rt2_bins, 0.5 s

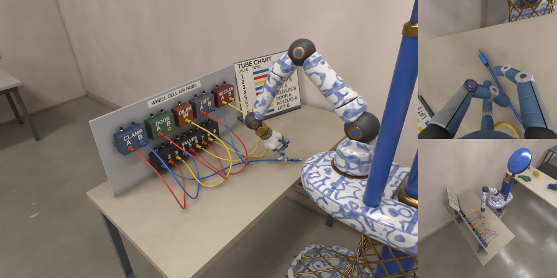R 356 -4 45, -35 -50 -80, 43 67 -61, 31, tips 0 28 102, 19 10 147, -18 11 147. Base. Camera -235 970 814, 65 -57 -51, -69 -71 -9

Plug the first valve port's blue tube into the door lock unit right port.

0 129 131 129 108 138 118 200 128 128 128 128 128 128 128 128 128 128 128 128
